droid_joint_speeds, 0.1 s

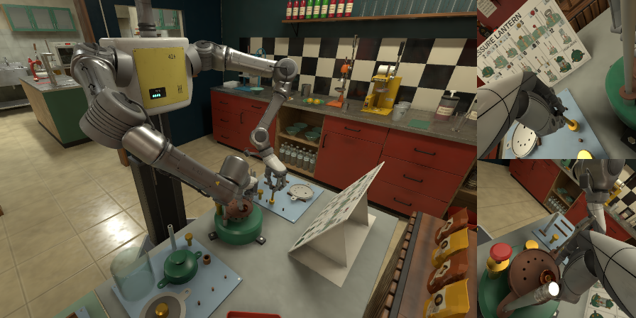R joints 76 33 -113 77 -33 30 90, 547 8 143, 0 -1 -100, -25 97 0, 28, tips 14 20 134, 16 82 136, 7 47 80, -11 43 71. L joints 70 51 -123 112 5 -55 127, 555 197 109, -2 -1 -100, -100 1 2, 6, tips 17 -39 133, 25 -60 135, 6 -62 135, -11 -47 60. Torso joints 894. Base. Camera 980 -506 700, -59 65 -48, 74 67 0

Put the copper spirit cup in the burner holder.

[-0.10, -0.08, 0.01, -0.13, 0.01, 0.00, -0.08, 0.73, 0.000, 0.000, 0.000, 0.000, 0.000, 0.000, 0.000, 0.000, 0.000, 0.000, 0.000, 0.000, -0.07, -0.04, 0.02, -0.09, -0.04, 0.02, 0.01, 1.00, 0.000, 0.000, 0.000, 0.000, 0.000, 0.000, 0.000, 0.000, 0.000, 0.000, 0.000, 0.000, 0.000, 0.000, 0.000, 0.00]
